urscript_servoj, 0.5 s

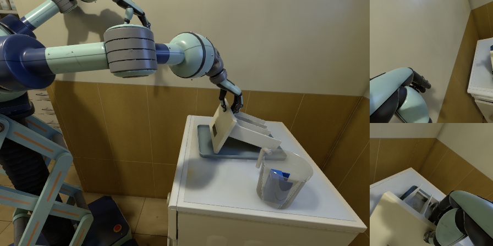R joints 104 47 -113 67 72 -62 67, 704 -443 1020, -1 4 -100, 78 -63 -3, 10, tips 16 40 124, 21 66 125, 4 65 125, -12 66 121. L joints 124 12 -88 87 86 -91 75, 538 -43 1277, 0 0 -100, -100 0 0, 96, tips 15 12 123, 21 -106 124, 4 -106 125, -13 -107 122. Torso joints 427. Camera 142 -819 1312, 58 65 -49, 76 -65 3
servoj([1.8095, 0.8226, -1.9771, 1.1757, 1.2533, -1.0891, 1.1710]) # right
rq_move(227) # right
set_thumb([0.016, 0.040, 0.124]) # right
set_index([0.021, 0.066, 0.125]) # right
set_middle([0.004, 0.065, 0.125]) # right
set_ring([-0.012, 0.066, 0.121]) # right
servoj([2.1587, 0.2027, -1.5397, 1.5105, 1.4990, -1.5852, 1.3058]) # left
rq_move(0) # left
set_thumb([0.015, 0.012, 0.123]) # left
set_index([0.021, -0.106, 0.124]) # left
set_middle([0.004, -0.106, 0.125]) # left
set_ring([-0.013, -0.107, 0.122]) # left
set_torso([0.427])

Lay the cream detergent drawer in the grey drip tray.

servoj([1.7931, 0.8241, -1.9770, 1.1802, 1.2393, -1.0764, 1.1854]) # right
rq_move(255) # right
set_thumb([0.016, 0.072, 0.106]) # right
set_index([0.020, 0.043, 0.116]) # right
set_middle([0.005, 0.054, 0.120]) # right
set_ring([-0.012, 0.062, 0.120]) # right
servoj([2.1591, 0.2038, -1.5395, 1.5122, 1.4992, -1.5855, 1.3066]) # left
